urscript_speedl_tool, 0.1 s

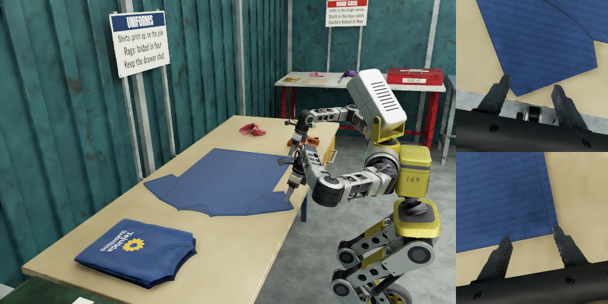R 306 743 1819, -31 94 14, 40 0 92, 60. L 217 745 1349, -31 94 13, 40 1 92, 60. Base. Camera 1620, -2 37 93, 100 5 0

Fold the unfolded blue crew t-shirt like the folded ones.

speedl(in_tool([0.003, -0.008, 0.072, 0.00, 0.00, 0.00]), a=5) # right
rq_move(116) # right
speedl(in_tool([0.003, 0.004, 0.075, 0.00, 0.00, 0.00]), a=5) # left
rq_move(116) # left
set_base([0.000, 0.000, 0.00])
